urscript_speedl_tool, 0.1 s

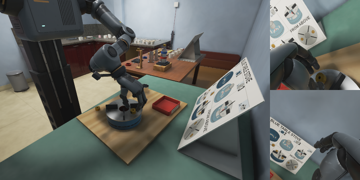R 70 -133 503, 0 100 0, 83 0 -56, 96, tips 17 -13 122, 29 106 124, 6 107 125, -18 107 121. L -12 320 454, 1 100 2, -95 0 32, 28, tips 17 -24 123, 26 -69 124, 6 -69 125, -13 -40 67. Camera 424, 0 47 88, 100 1 0

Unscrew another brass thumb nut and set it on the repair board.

speedl(in_tool([-0.001, 0.000, 0.000, 0.00, 0.00, 0.00]), a=5) # right
rq_move(0) # right
set_thumb([0.000, 0.000, 0.000]) # right
set_index([0.000, 0.000, 0.000]) # right
set_middle([0.000, 0.000, 0.000]) # right
set_ring([0.000, 0.000, 0.000]) # right
speedl(in_tool([0.000, 0.002, 0.006, 0.01, -0.01, 2.18]), a=5) # left
rq_move(180) # left
set_thumb([0.000, 0.000, 0.000]) # left
set_index([0.000, 0.000, 0.000]) # left
set_middle([0.000, 0.000, 0.000]) # left
set_ring([0.000, 0.000, 0.000]) # left
